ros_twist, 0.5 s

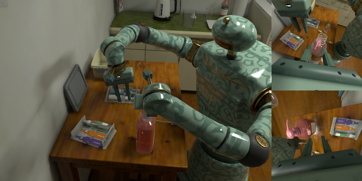R 586 -95 1004, -11 23 -97, 88 -43 -20, 31. L 553 44 1065, -26 -67 -69, -91 41 -5, 37. Base. Camera 884 604 1618, -36 -71 -60, -90 44 1

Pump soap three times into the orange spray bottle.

right_twist: {linear: {x: -0.110, y: 0.128, z: 0.063}, angular: {x: -0.08, y: 0.49, z: -1.09}}
right_gripper: {position: 0.031}
left_twist: {linear: {x: 0.033, y: 0.024, z: -0.229}, angular: {x: 0.19, y: -0.01, z: -0.30}}
left_gripper: {position: 0.033}
cmd_vel: {linear: {x: 0.000, y: 0.000}, angular: {z: 0.000}}
